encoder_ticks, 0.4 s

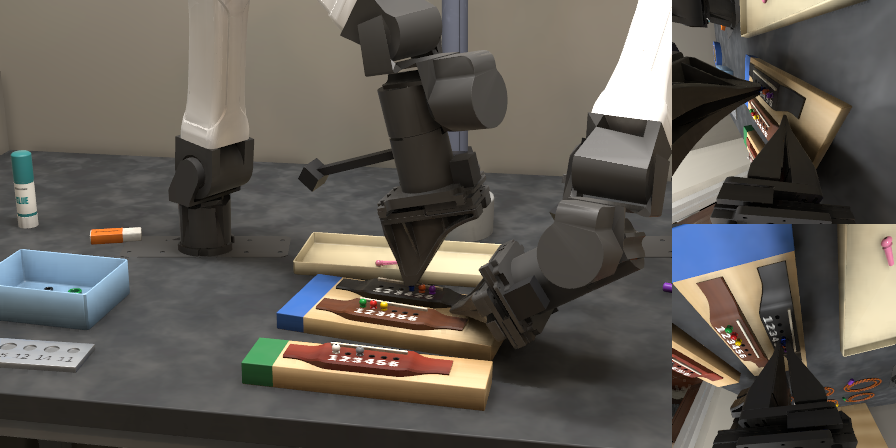R joints 50 6 115 45 84 -19, 254 -64 45, 8 24 -97, -94 34 1, 6. L joints 31 30 109 25 35 20, 293 -15 26, -29 -78 -55, 19 52 -83, 0. Camera 1317 -111 477, -94 -2 -34, -2 100 -1
2620,2116,3357,2564,3009,1832,6,2404,2385,3286,2338,2447,2270,0

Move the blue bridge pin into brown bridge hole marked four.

2620,2097,3310,2627,3009,1828,3,2404,2385,3286,2338,2447,2270,0
